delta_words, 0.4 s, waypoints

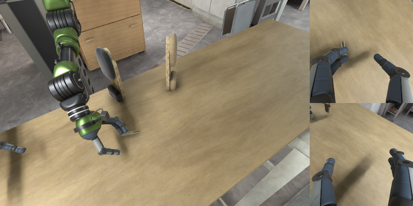R -481 471 188, 71 63 -32, -27 -18 -95, 126, tips 0 -75 146, 12 74 147, -12 74 147. L -156 515 296, 60 80 -5, -13 4 -99, 61, tips 0 39 145, 12 -39 147, -12 -39 147. Camera 1416, -5 75 66, 100 7 0

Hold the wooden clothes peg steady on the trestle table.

R right 0 tipleft 1 L right 4 down 1 away 14 tipaway 7 cw 3 close 36t500481500i500520500m500520500
